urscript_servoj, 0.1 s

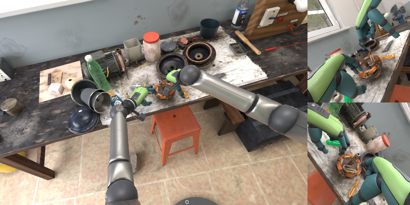R joints 50 6 -54 71 15 -71 26, 665 -4 117, 6 -19 -98, 94 34 0, 72, tips 15 -12 123, 15 106 124, 6 44 74, -10 40 66, -22 39 59. L joints 33 13 -17 54 90 -45 -68, 685 111 60, 27 -52 -81, -65 52 -55, 36, tips 15 -21 124, 24 -72 125, 6 -73 126, -10 -40 66, -21 -39 60. Camera 160 197 779, 56 -10 -82, -25 -97 -5
servoj([0.8695, 0.1066, -0.9387, 1.2315, 0.2691, -1.2382, 0.4486]) # right
rq_move(64) # right
set_thumb([0.015, -0.012, 0.123]) # right
set_index([0.015, 0.106, 0.124]) # right
set_middle([0.006, 0.044, 0.074]) # right
set_ring([-0.010, 0.040, 0.066]) # right
set_little([-0.022, 0.039, 0.059]) # right
servoj([0.5701, 0.2349, -0.2976, 0.9452, 1.5710, -0.7898, -1.1859]) # left
rq_move(159) # left
set_thumb([0.015, -0.021, 0.124]) # left
set_index([0.024, -0.072, 0.125]) # left
set_middle([0.006, -0.073, 0.126]) # left
set_ring([-0.010, -0.040, 0.066]) # left
set_little([-0.021, -0.039, 0.060]) # left

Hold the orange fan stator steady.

servoj([0.8645, 0.1078, -0.9395, 1.2269, 0.2663, -1.2284, 0.4489]) # right
set_middle([0.006, 0.043, 0.075]) # right
set_little([-0.021, 0.039, 0.060]) # right
servoj([0.5965, 0.1884, -0.3048, 0.8949, 1.5601, -0.7615, -1.2142]) # left
rq_move(158) # left
set_index([0.024, -0.073, 0.125]) # left
set_middle([0.007, -0.073, 0.125]) # left
set_little([-0.022, -0.039, 0.059]) # left
